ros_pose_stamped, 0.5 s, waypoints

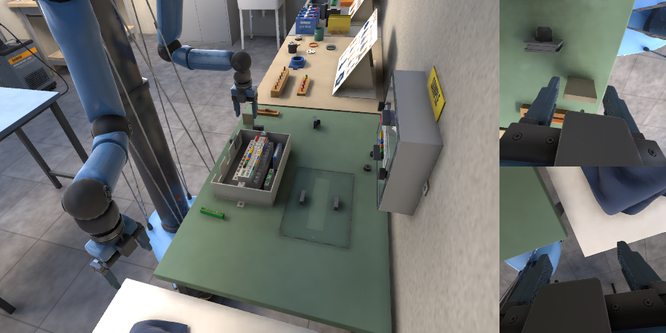R 361 -528 132, 0 0 -100, 0 -100 0, 94. L 269 221 63, -1 0 -100, -99 -17 1, 64. Base. Camera 818 -707 738, -39 64 -67, 89 45 -8
right_pose: {position: {x: 0.3610, y: -0.5282, z: 0.1316}, orientation: {x: -1.000, y: 0.000, z: 0.000, w: 0.000}}
right_gripper: {position: 0.0940}
left_pose: {position: {x: 0.2690, y: 0.2211, z: 0.0625}, orientation: {x: 0.764, y: -0.645, z: -0.003, w: 0.001}}
left_gripper: {position: 0.0639}
base: {forward: 0.0000, left: 0.0000, turn_left: 0.000}

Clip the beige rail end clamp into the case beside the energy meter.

right_pose: {position: {x: 0.3613, y: -0.5283, z: 0.1316}, orientation: {x: -1.000, y: 0.000, z: 0.000, w: 0.000}}
left_pose: {position: {x: 0.2693, y: 0.2213, z: 0.0477}, orientation: {x: 0.764, y: -0.645, z: -0.004, w: 0.003}}
left_gripper: {position: 0.0386}
base: {forward: 0.0009, left: 0.0002, turn_left: 0.000}
